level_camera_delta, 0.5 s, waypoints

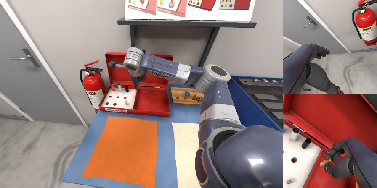R -30 375 488, 0 100 0, 11 0 99, 6, tips 15 37 124, 24 61 125, 6 57 125, -10 43 56, -22 42 51. L -479 174 208, 0 100 0, 41 0 -91, 96, tips 15 12 123, 21 -106 124, 4 -106 125, -13 -107 122, -28 -104 102. Base. Head -24 42. Camera 1352, 0 67 74, 100 0 0

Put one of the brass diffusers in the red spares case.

R371511505500500500494t501513495i498491497m500495498r500499500l500500500 L499500500 B500500500
